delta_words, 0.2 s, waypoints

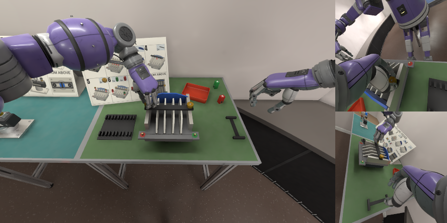R 312 307 284, 0 100 0, -76 0 66, 35, tips 15 21 125, 24 72 125, 6 72 125, -10 40 66. L -79 352 340, 0 100 1, -70 0 71, 17, tips 16 -30 124, 24 -61 125, 6 -64 125, -10 -43 56. Base. Head 0 50. Camera 504, 0 76 64, 100 0 0

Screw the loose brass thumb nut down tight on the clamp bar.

R right 0 tipaway 0 open 1t500500500i500500500r500500500 L right 2 up 1 away 1 cw 30 tipleft 1 close 15t498484495i498508497m500508497r500500500 B500500500
